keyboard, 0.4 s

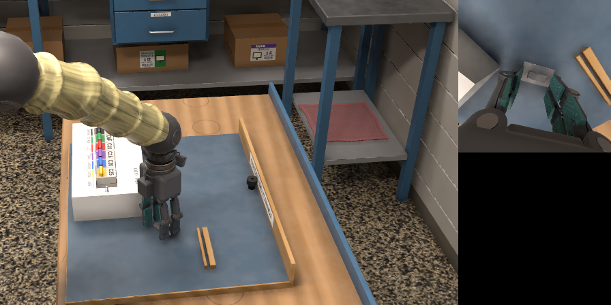R -111 1004 1227, 0 100 -1, 66 -1 -75, 48. Camera 1050, 2 55 83, 100 -4 0

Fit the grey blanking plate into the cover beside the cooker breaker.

> x27
